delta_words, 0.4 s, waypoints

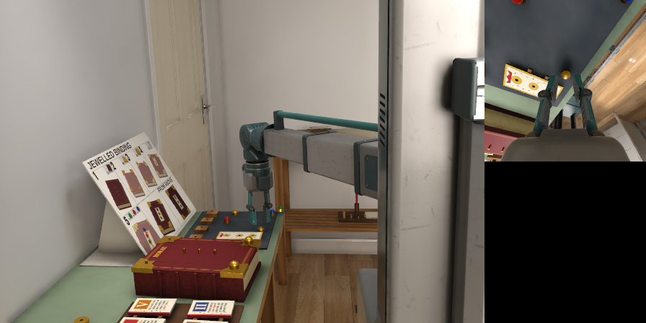R 24 461 1329, 0 100 0, 94 0 35, 28. Camera 510, -1 22 98, 100 5 0

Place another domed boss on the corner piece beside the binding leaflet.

R down 24
